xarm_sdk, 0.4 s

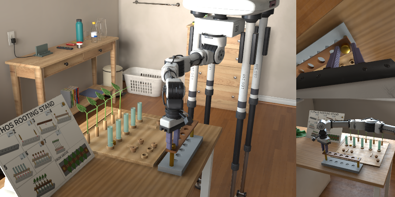R 919 130 122, 1 0 -100, 99 -17 1, 32. Base. Camera 2021 689 775, -80 -49 -35, -53 85 2
arm.set_servo_cartesian([919.4, 129.6, 121.8, 179.6, -0.2, 80.2])
arm.set_gripper_position(244)
base.move(0.0, 0.0, 0.0)

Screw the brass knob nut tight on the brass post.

arm.set_servo_cartesian([919.4, 129.6, 121.5, 180.0, 0.1, 137.1])
base.move(0.1, 0.1, 0.0)
